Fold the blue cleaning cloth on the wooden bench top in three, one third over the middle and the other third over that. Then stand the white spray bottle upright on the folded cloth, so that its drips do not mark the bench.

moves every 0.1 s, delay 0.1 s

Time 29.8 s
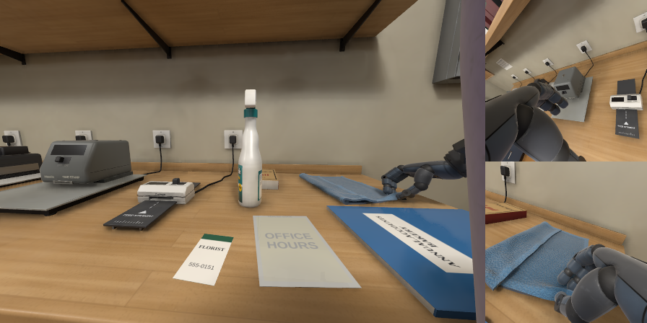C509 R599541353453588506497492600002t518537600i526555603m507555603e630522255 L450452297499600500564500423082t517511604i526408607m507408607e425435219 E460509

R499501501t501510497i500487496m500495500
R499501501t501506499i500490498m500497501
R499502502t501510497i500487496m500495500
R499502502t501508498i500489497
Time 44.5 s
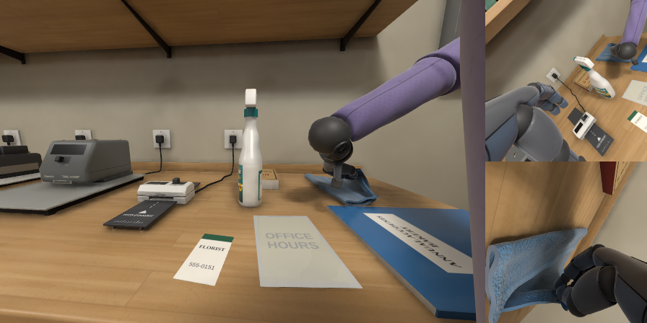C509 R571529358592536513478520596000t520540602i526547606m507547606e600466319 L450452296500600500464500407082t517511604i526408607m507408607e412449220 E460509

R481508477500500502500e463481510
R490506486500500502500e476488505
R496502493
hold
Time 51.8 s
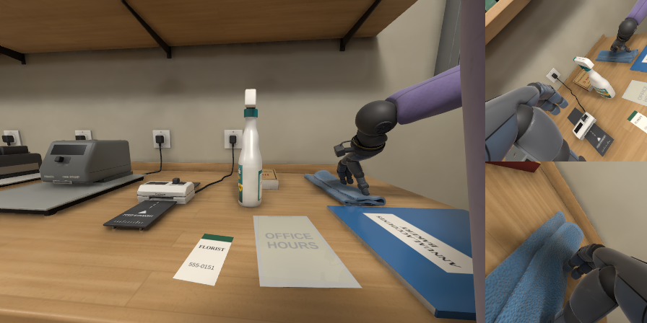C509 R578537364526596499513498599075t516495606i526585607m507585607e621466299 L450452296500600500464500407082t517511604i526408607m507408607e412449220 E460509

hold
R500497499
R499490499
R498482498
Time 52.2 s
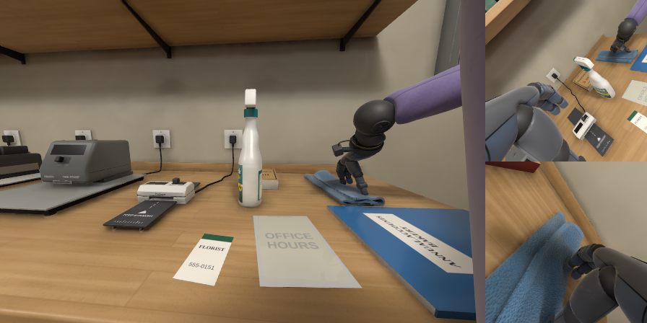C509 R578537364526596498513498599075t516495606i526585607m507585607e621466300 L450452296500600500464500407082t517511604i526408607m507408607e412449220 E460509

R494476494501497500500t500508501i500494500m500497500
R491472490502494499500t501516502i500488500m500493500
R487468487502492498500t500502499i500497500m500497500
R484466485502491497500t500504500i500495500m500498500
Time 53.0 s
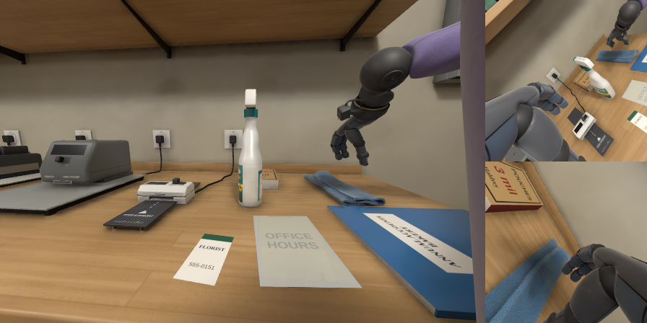C509 R569516358529595507497494600064t517501606i526580607m507580607e623459294 L450452296500600500464500407082t517511604i526408607m507408607e412449220 E460509

hold
R500498499
hold
R499498498500499500500
R495494497501496499500
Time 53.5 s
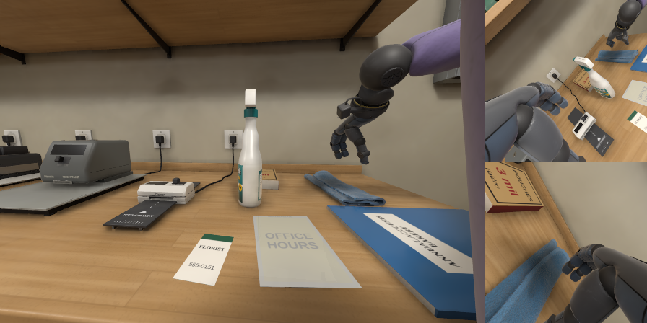C509 R569516358530595506496495600066t517499606i526581607m507581607e622459294 L450452296500600500464500407082t517511604i526408607m507408607e412449220 E460509

R490488495502492498500t500501500i500499500
R486483492503487497500m500499500
R483479490503484497500m500500499
R481478490503483496500t500505501i500496500m500498500
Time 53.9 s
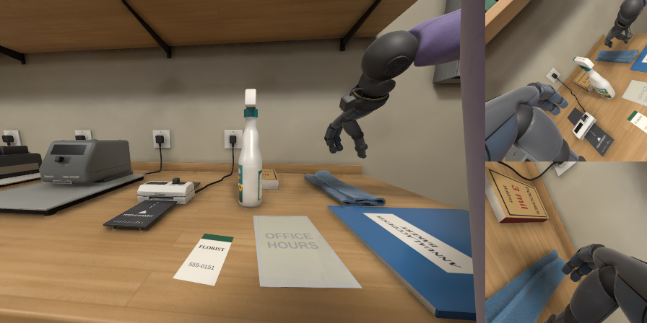C509 R564511356532594514481492598065t517500606i526580607m507580607e623458293 L450452296500600500464500407082t517511604i526408607m507408607e412449220 E460509

R480478491503483496500t500501500i500499500m500499500
R480478491503483496500t500506500i500496500m500498500
R481478490503482497500t500498500i500499500m500499500
R481478490504482497500t500504500i500495500m500497500
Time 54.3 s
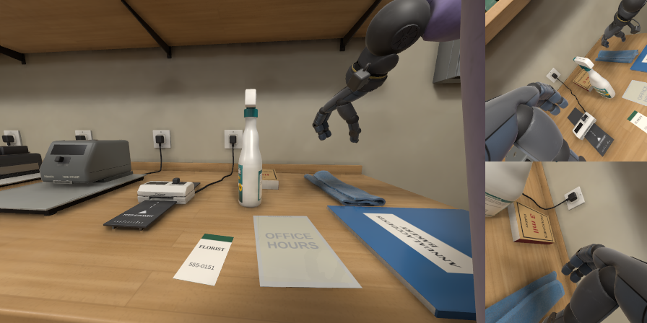C509 R556501353532591526456490589058t517504606i526578607m507578607e623457292 L450452296500600500464500407082t517511604i526408607m507408607e412449220 E460509

R482478490504483496500t500500499i500499500m500499500
R481478491503483496500t500500499
R481479491503483496500t500499500
R481479491503483496500
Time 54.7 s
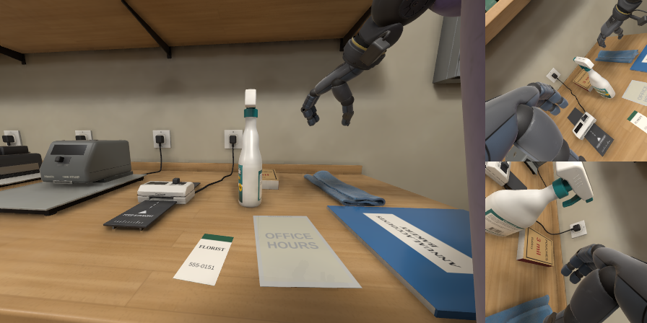C509 R547492350529588539434489574057t517504605i526576607m507576607e623456292 L450452296500600500464500407082t517511604i526408607m507408607e412449220 E460509

R481478490503483496500i500499500m500499500
R479475490503483496500
R476473490503483497500t500501500e490487505
R474472489503483497500t500505500i500497500m500498500
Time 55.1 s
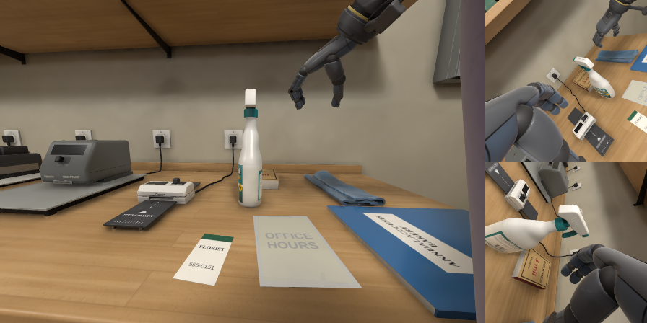C509 R538483346523584549417491555056t517504606i526576607m507576607e621455294 L450452296500600500464500407082t517511604i526408607m507408607e412449220 E460509

R474472489504483496500t500499500i500499500m500499500
R474473489504483496500t500505500i500496500m500498500
R473474490503483496500t499500500i500499500m500499500
R470477491503484497500t500500499i500501500m500501500
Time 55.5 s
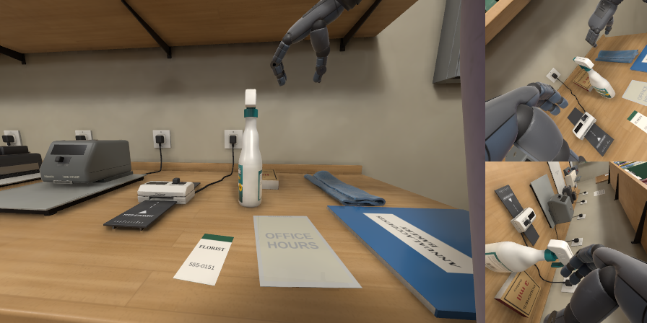C509 R526471342514580558405495531051t517507606i526574607m507574607e615447294 L450452296500600500464500407082t517511604i526408607m507408607e412449220 E460509

R466483491503485497500t500499500i500501500m500501500
R461490492503487497500
R458496493502490498500
R465499494501493499500
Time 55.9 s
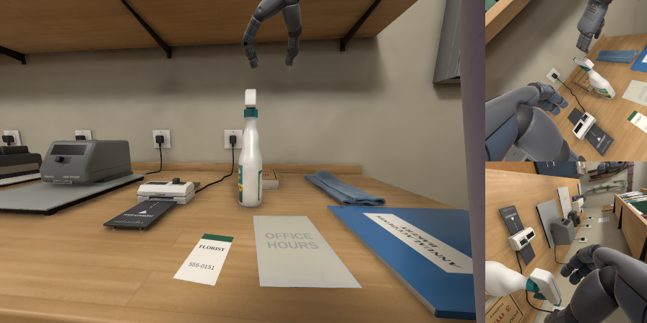C509 R510465340506577564401499510052t517506606i526574607m507574607e605436296 L450452296500600500464500407082t517511604i526408607m507408607e412449220 E460509

R476500495501495499500
R489499497501497500500
hold
hold
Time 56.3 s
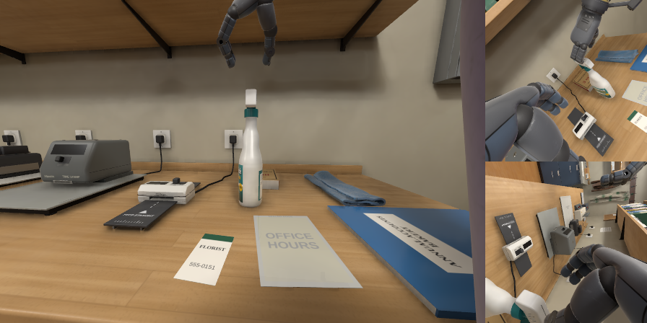C509 R501466338502576564400500504052t517506606i526574607m507574607e596430297 L450452296500600500464500407082t517511604i526408607m507408607e413449220 E460509

hold
hold
hold
R502505506t500503500i500498500m500499500
R504512514t501511499i500492499m500496499
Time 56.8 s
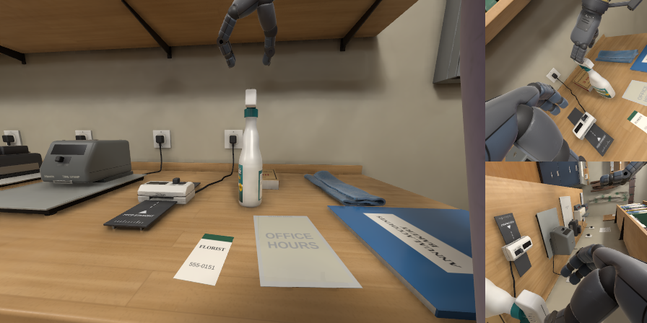C509 R501466339502576565400500504052t517506606i526574607m507574607e596431297 L450452296500600500464500407082t517511604i526408607m507408607e413449220 E460509

R505518518t500505500i500496500m500498500
R504519519t501515498i500488498m500493499
R503518517t500503500i500497500m500499500
R501516514t500511499i500491499m500495500
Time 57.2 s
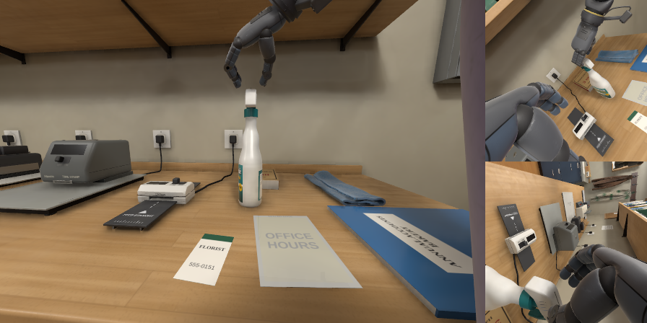C509 R503474347502577564400500504033t517518605i526567606m507567606e597434301 L450452296500600500464500407082t517511604i526408607m507408607e412449220 E460509

R501514511t499495501i500500501m500500501
R500511509
R500506505
R500501500
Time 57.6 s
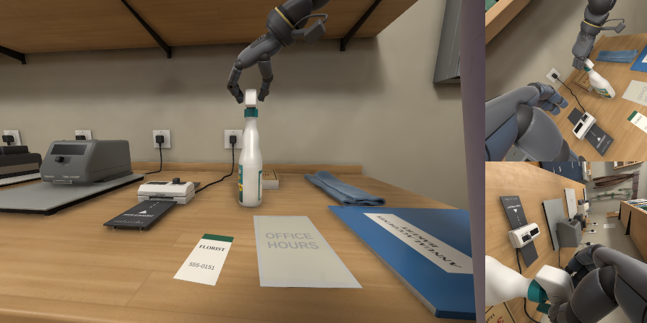C509 R503480352502577564400500504034t516516606i526566607m507566607e597437304 L450452296500600500464500407082t517511604i526408607m507408607e413449220 E460509

hold
hold
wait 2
Rt500506500i500495500m500495500
hold
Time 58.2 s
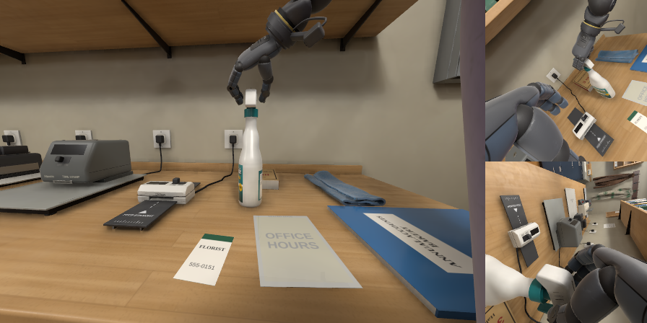C509 R503481353502576564400500504036t516514606i526566607m507566607e596437305 L450452296500600500464500407082t517511604i526408607m507408607e413449220 E460509

Ri500495500m500495500
Rt500505500i500495500m500495500
Rt500505500i500495500m500495500
Rt500505500i500495500m500495500
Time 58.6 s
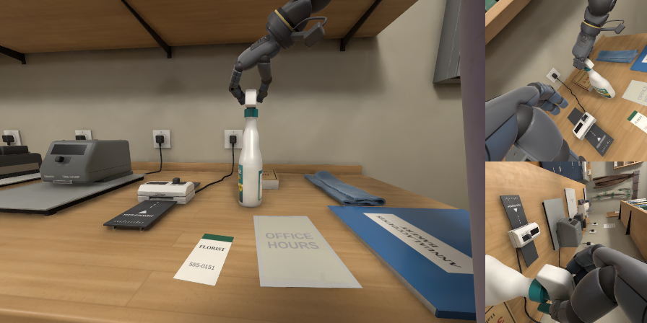C509 R503481352502576564400500504023t516521606i526559607m507559607e596437305 L450452296500600500464500407082t517511604i526408607m507408607e413449220 E460509

Rt500499500i500500499m500494500
Rt501508498i500495498m500497499
Rt502522492i500486494m500492497
Rt504534485i500478489m500488495
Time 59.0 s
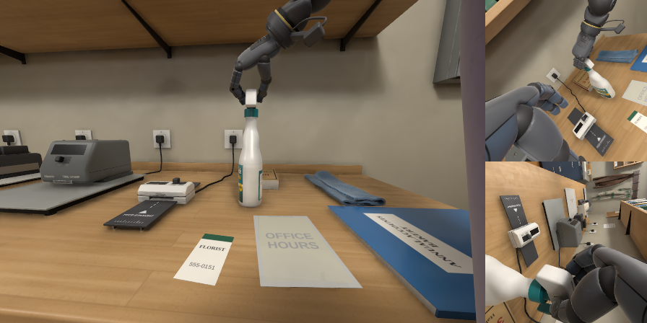C509 R503481352502576564400500504020t517522606i526557607m507557607e596437305 L450452296500600500464500407082t517511604i526408607m507408607e413449220 E460509

Rt504535484i500476488m500487495
Rt504535484m500486495
hold
hold
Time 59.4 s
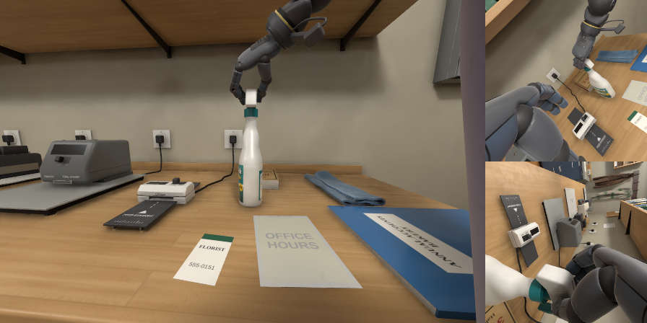C509 R503481353502576564400500504017t516524606i526557606m507557606e596437305 L450452296500600500464500407082t517511604i526408607m507408607e412449220 E460509

hold
hold
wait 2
R500498497
hold
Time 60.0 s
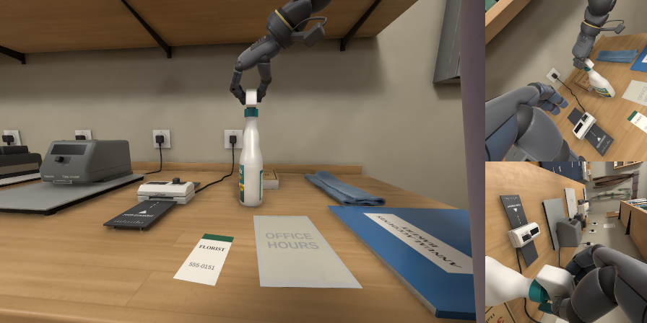C509 R503481353502576564400500504017t516523606i526557606m507557606e596437305 L450452296500600500464500407082t517511604i526408607m507408607e413449220 E460509

hold
hold
R500489498
R501479498
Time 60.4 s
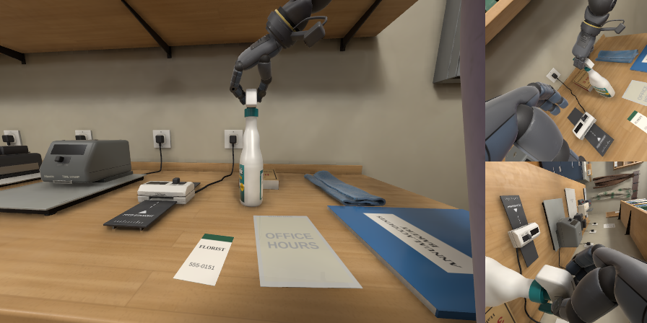C509 R503480352502577564400500504017t516523606i526557606m507557606e597437304 L450452296500600500464500407082t517511604i526408607m507408607e413449220 E460509

R506470499
R515467498
R528476500
R540487502
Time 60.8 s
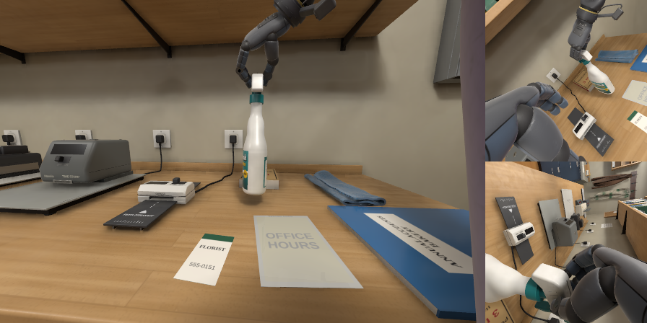C509 R508470353502576564400500504017t517524606i526557607m507557607e600437302 L450451296500600500464500407082t517511604i526408607m507408607e413448220 E460509

R545497503
R545497503
R545496504
R544494506
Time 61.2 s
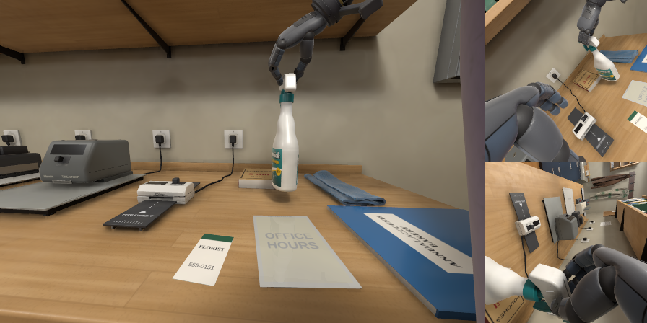C509 R527469355502577564400500504017t517524606i526557607m507557607e613453302 L450451296500600500464500407082t517511604i526408607m507408607e412449220 E460509

R540495509
R537495511501500499500
R536495513
R537496516501500500500
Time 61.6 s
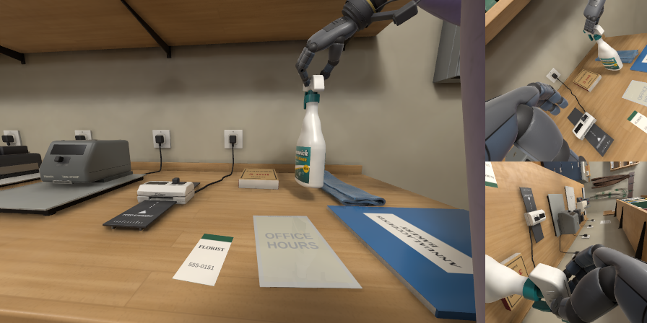C509 R544469360502576564400500503017t517524606i526557607m507557607e618476306 L450452296500600500464500407082t517511604i526408607m507408607e412449220 E460509

R539498518
R541498518500500499500
R538497516
R532499514
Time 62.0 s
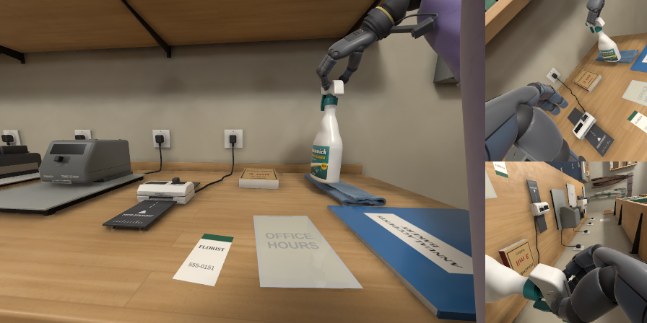C509 R561469369501577564400499502017t517524606i526557607m507557607e610494314 L450452296500600500464500407082t517511604i526408607m507408607e412449219 E460509

R522503509
R512507504
R505506500
hold
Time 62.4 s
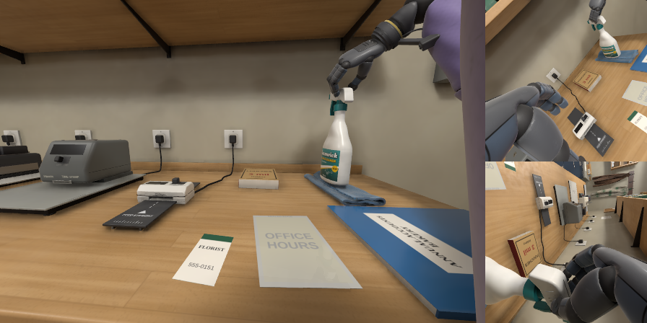C509 R569473373501577564400500503017t517524606i526557607m507557607e609498314 L450452296500600500464500407082t517511604i526408607m507408607e412449219 E460509

hold
R500496497
hold
hold
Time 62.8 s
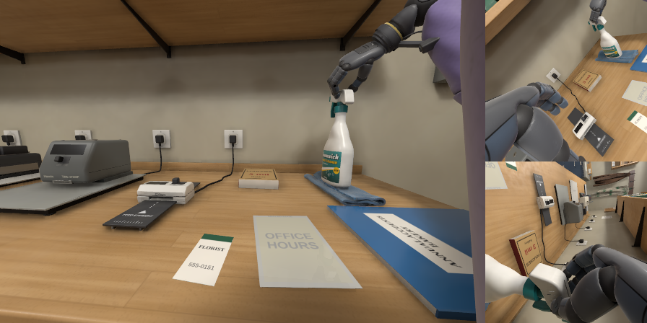C509 R570473373502577564400500503017t517524606i526557607m507557607e609499314 L450452296500600500464500407082t517511604i526408607m507408607e412449220 E460509

R500498497
R500499497
R500499497
R500499497
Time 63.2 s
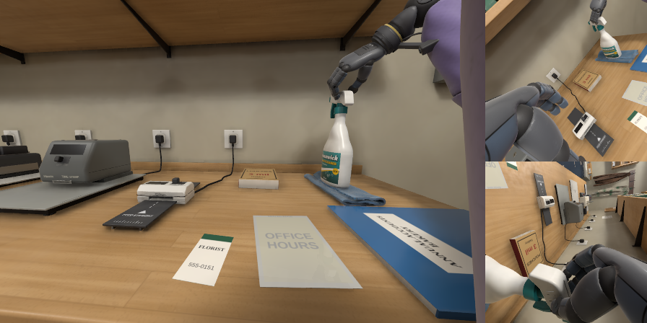C509 R570474373502577564400500503017t517524606i526557607m507557607e608500314 L450452296500600500464500407082t517511604i526408607m507408607e412449219 E460509

R500499497
R500499497t502534484i500476487m500486494
R500499497
R500500497
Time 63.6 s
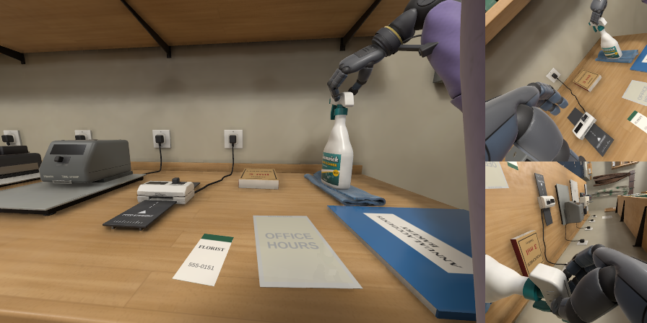C509 R570475373502577564400500503017t517524606i526557607m507557607e608501314 L450452296500600500464500407082t517511604i526408607m507408607e412449220 E460509

R500500498
R500500498
R501501498
R501501498
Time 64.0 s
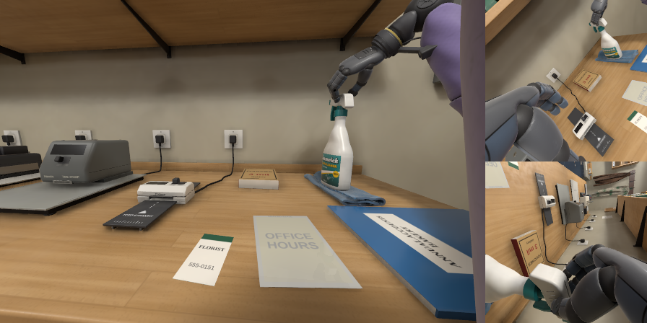C509 R570476373502577564400500503017t517524606i526557607m507557607e607503314 L450452296500600500464500407082t517511604i526408607m507408607e412449220 E460509

R499496498
hold
R500497498
hold
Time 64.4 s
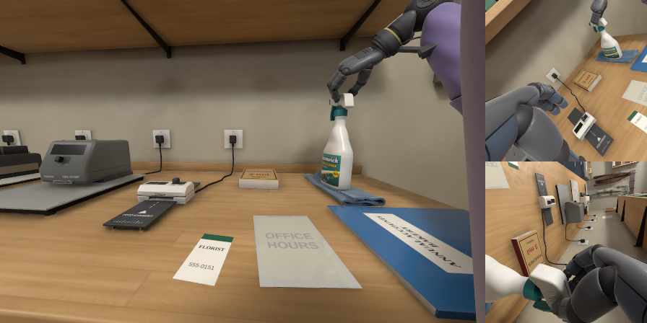C509 R570476373502577564400500503017t517524606i526557606m507557606e608502314 L450452296500600500464500407082t517511604i526408607m507408607e412449220 E460509

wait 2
R500498498
R500501498t501527489i500481491m500489496
Rt500510498i500493498m500496499
Rt500499500i500501500m500501500
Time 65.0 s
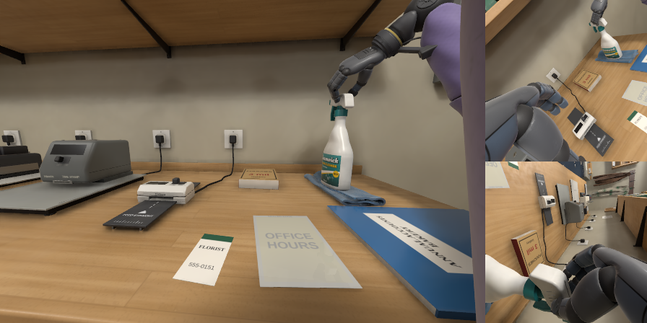C509 R570476373502577564400500503017t517524606i526557607m507557607e607503314 L450452296500600500464500407082t517511604i526408607m507408607e412449220 E460509

Rt500497500i500503500m500503500
Rt500496500i500505500m500505500
Rt500490499i500511499m500511499
Rt500492500i500508500m500507500
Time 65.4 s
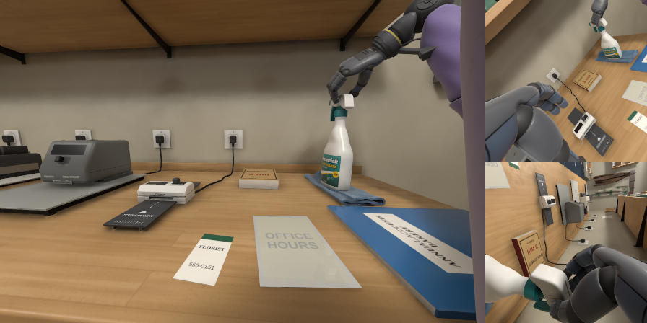C509 R570477373502577564400500503024t517520606i526560607m507560607e607503314 L450452296500600500464500407082t517511604i526408607m507408607e412449220 E460509

Rt500496500i500503500m500503500
hold
hold
R500491492t500499500i500502500m500502500
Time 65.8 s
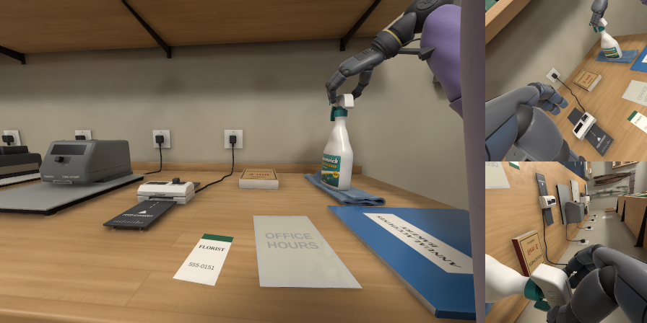C509 R570477373502577564400500503038t516513606i526567607m507567607e607503314 L450452296500600500464500407082t517511604i526408607m507408607e412449220 E460509

R499484485t500496500i500504500m500504500
R499480480
R499480478t500495500i500505500m500505500
R498481476
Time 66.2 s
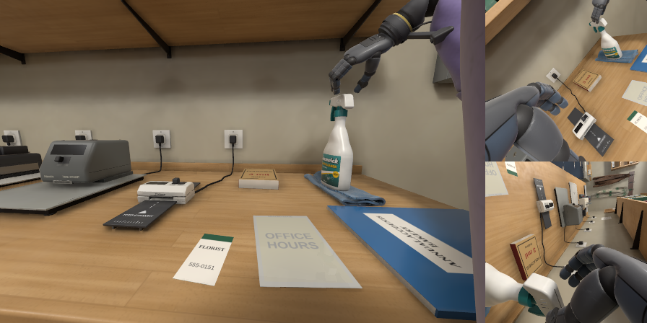C509 R569471367502577564400500503044t516510606i526570607m507570607e609500314 L450452296500600500464500407082t517511604i526408607m507408607e412449220 E460509

R495483473498501500500t500495500i500505500m500505500
R491489466496503500500t500496500i500504500m500504500e511487493
R488493460494505501500t500495500i500505500m500505500e510490493
R486496458493505501500t500495500i500505500m500505500e506492496
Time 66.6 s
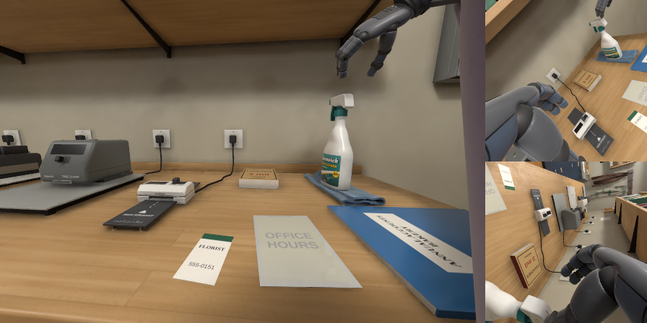C509 R567465354504579561400500506055t516505606i526576607m507576607e612494313 L450451296500600500464500407082t517511604i526408607m507408607e412448220 E460509

R487496461494505501500t500495500i500505500m500505500e503490498
R490497469495504500500
R493498478496503500500
R496499488
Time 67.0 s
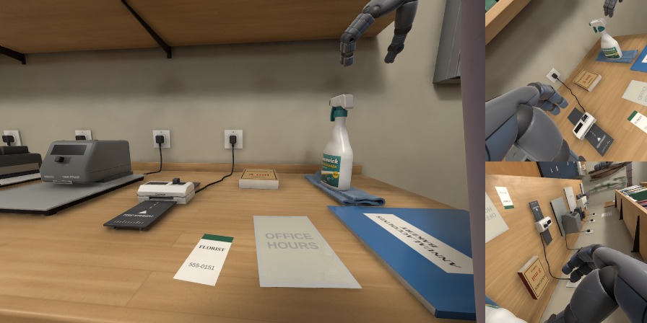C509 R562464340507584554401500513065t516500606i526581607m507581607e614491311 L450452296500600500464500407082t517511604i526408607m507408607e412449220 E460509

hold
hold
hold
hold
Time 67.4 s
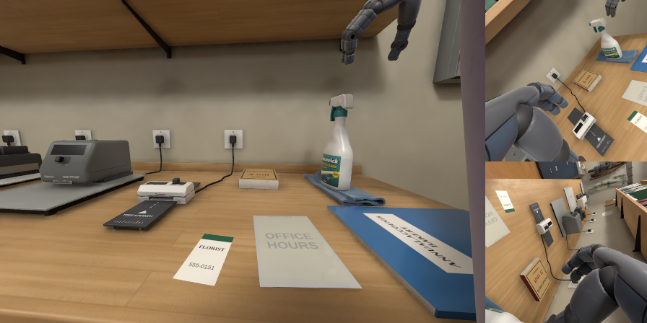C509 R561464338508584553401500514066t516499606i526581607m507581607e614490311 L450452296500600500464500407082t517511604i526408607m507408607e412449220 E460509

hold
hold
hold
hold
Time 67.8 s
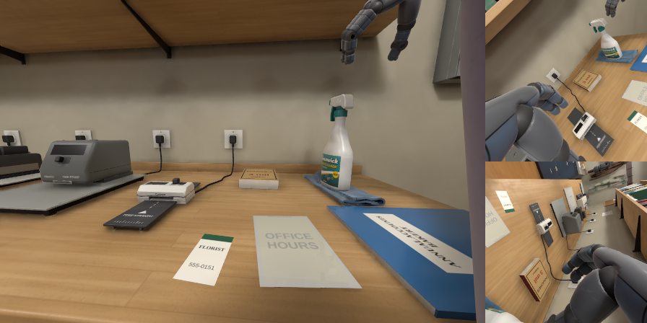C509 R561464338507584553401500514066t516499606i526581607m507581607e614490311 L450452296500600500464500407082t517511604i526408607m507408607e412449220 E460509

done
